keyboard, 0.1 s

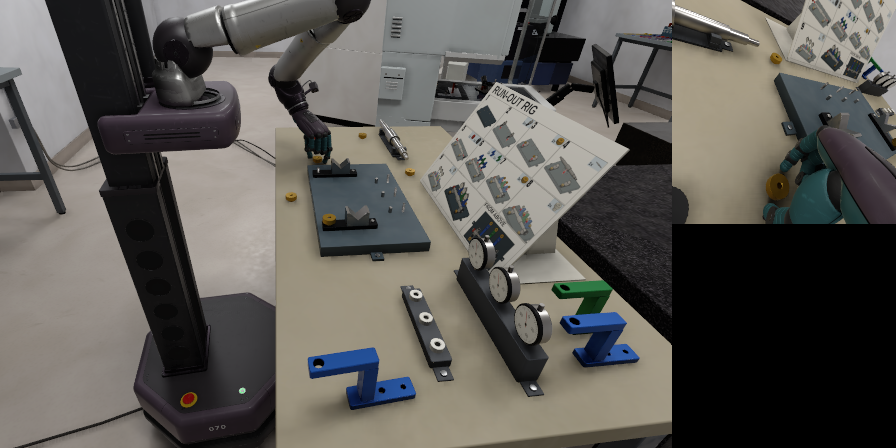R -38 453 1050, 0 100 0, 80 -1 -61, 25, tips 15 19 124, 15 74 126, 6 43 74, -10 40 66, -22 39 60. Base. Camera 1331, 2 55 84, 100 -4 0

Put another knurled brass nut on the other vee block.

> x5 thumb 0 5 0 index 0 -7 0
